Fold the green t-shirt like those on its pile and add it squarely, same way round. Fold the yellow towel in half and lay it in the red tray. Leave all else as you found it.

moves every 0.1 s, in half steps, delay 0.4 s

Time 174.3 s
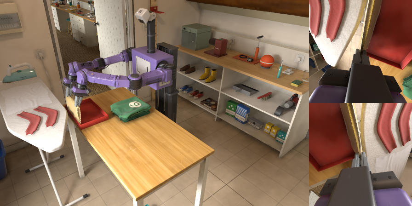C530 R344706624470593478427463443007e385676713 L370706589470593477573538557008e469662594

R524528520497500505500 L524526520497500505500
R524526520497500505500 L525526518497500505500
R523526519495500505500 L525526518495500505500
R523526519495500505500 L524526520
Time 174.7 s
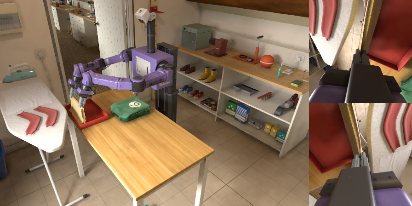C530 R349710627467591475428459444007e384680720 L375710593467591474572542555008e475663588

R523526519497500505500 L524526520495500505500
R523526519497500505500 L525526518
R523526519497500505500 L523528517495500505500
R523526517495500505500e506520530 L523526515497498505500
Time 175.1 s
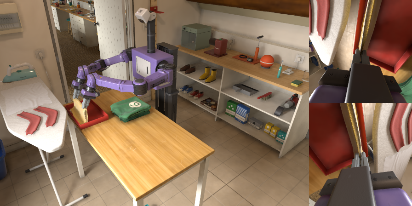C530 R353714631464589473429455445007e384683726 L379714596464589472571545554008e478666584

R521526519495500505500 L523526517495500505500e517516489
R521526517495500505500 L521524517495500505500
R519524516497500505500 L521524517495500505500
R521524517497500505500 L519524514
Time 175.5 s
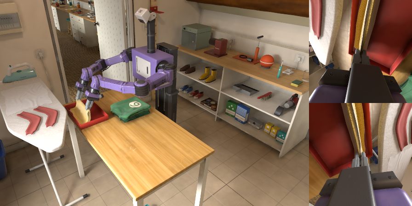C530 R357719634462588471431452446007e384685731 L383719599462588470569548553008e481667582

R519522516497500505500 L519524514497500505500
R519524516497500505500 L519524514497500505500
R517522514497500505500 L519522514
R517522514497500505500 L518520512495500503500
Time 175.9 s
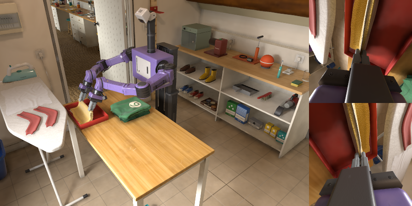C530 R360723636459586469432449447007e385688736 L387723602459585468568552552008e483670580

R516520514497500505500 L518520512495500503500
R516520514e506514518 L516520512e507516497
R514518511497500503500 L516518512497500503500
R514518511497500503500 L514518509497500503500
